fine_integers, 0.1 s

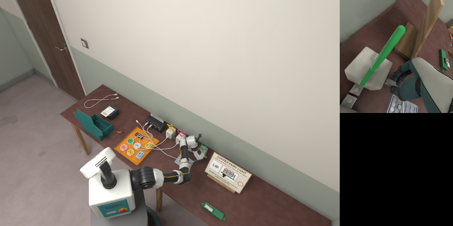R 285 -655 49, 12 6 -99, -79 -60 -13, 6, tips 15 36 125, 24 58 126, 6 55 125, -10 43 56, -22 42 51. Base. Camera -478 -150 1617, 62 -19 -76, -25 -97 4
28482,-65454,4894,-27172,13504,-1300,553,1511,3610,12465,2359,5786,12561,571,5539,12464,-997,4314,5574,-2189,4155,5085,0,0,0

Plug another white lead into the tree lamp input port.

28711,-65705,4899,-27165,13502,-1301,0,1854,6368,11254,2104,4407,11996,522,4449,11911,-1009,4337,5563,-2115,4077,5155,-19,-10,1
